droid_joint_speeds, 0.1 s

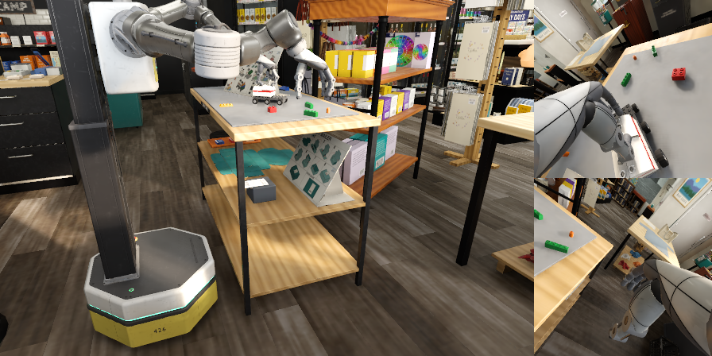R joints 40 75 -38 127 52 -75 60, 609 -341 991, 0 0 -100, 100 -1 0, 81, tips 11 2 134, 25 100 136, 6 100 135, -11 100 131. L joints 99 71 -118 114 71 -21 37, 656 237 948, -1 0 -100, -77 64 1, 25, tips 15 -21 123, 17 -77 124, 7 -48 68, -11 -47 60. Torso joints 699. Base. Camera 84 -1389 1167, 30 87 -38, 94 -33 -2

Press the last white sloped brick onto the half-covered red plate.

[0.00, 0.00, 0.00, 0.00, 0.00, 0.00, 0.00, 0.21, 0.000, 0.000, 0.000, 0.000, 0.000, 0.000, 0.000, 0.000, 0.000, 0.000, 0.000, 0.000, -0.03, 0.00, 0.01, 0.00, -0.04, 0.00, 0.02, 0.91, 0.000, 0.000, 0.000, 0.000, 0.000, 0.000, 0.000, 0.000, 0.000, 0.000, 0.000, 0.000, 0.000, 0.000, 0.000, 0.00]
